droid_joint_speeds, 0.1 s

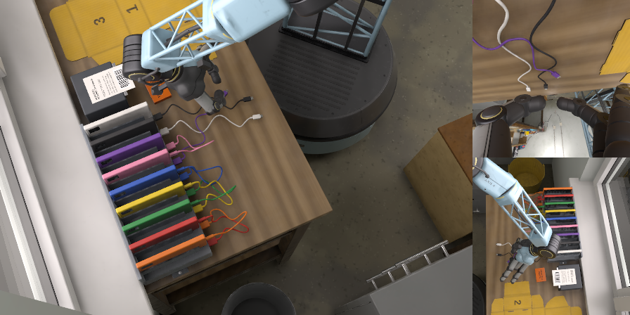R joints -4 65 -42 106 -128 -73 -104, 508 -168 815, -37 46 -81, -83 -55 7, 18, tips 0 -21 158, 30 120 161, 0 19 160, -30 125 157. Torso joints 563. Camera 1074 107 2052, -31 -13 -94, -38 92 0

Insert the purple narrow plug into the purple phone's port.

[-0.35, -0.11, -0.03, 0.24, -0.19, 0.65, -0.74, 0.90, 0.000, 0.000, 0.000, 0.000, 0.000, 0.000, 0.000, 0.000, 0.000, 0.000, 0.000, 0.000, -0.009]
